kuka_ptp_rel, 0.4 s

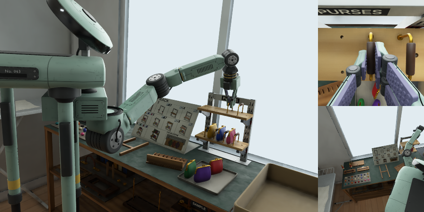R joints -44 117 80 55 89 100 -49, 871 186 1106, 28 22 -93, 60 -80 0, 10. Torso joints 597. Base. Camera 174 -899 1354, 27 94 -23, 96 -26 6

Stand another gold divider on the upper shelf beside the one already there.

PTP_REL {A1 0.03, A2 -0.13, A3 0.10, A4 -0.11, A5 0.01, A6 -0.03, A7 0.08}
GRIP(21.0)
